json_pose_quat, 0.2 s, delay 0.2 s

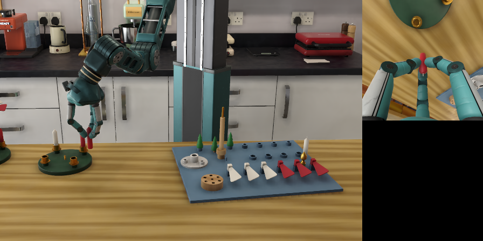R 580 194 139, -1 0 -100, -89 46 1, 9, tips 0 -12 152, 11 7 151, -11 6 152. Base. Camera 1216 1168 600, -68 -65 -35, -69 72 1
{"arm": {"position": [0.580, 0.194, 0.139], "rotation": [0.002, 0.518, -0.855, -0.003], "gripper": 0.009, "thumb": [0.000, -0.012, 0.152], "index": [0.011, 0.007, 0.151], "middle": [-0.011, 0.006, 0.152]}, "base": [0.000, 0.000, 0.000]}

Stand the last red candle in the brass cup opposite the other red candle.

{"arm": {"position": [0.629, 0.108, 0.134], "rotation": [0.000, 0.495, -0.869, -0.002], "gripper": 0.000, "thumb": [0.000, 0.001, 0.145], "index": [-0.005, -0.003, 0.141], "middle": [0.006, -0.003, 0.141]}}
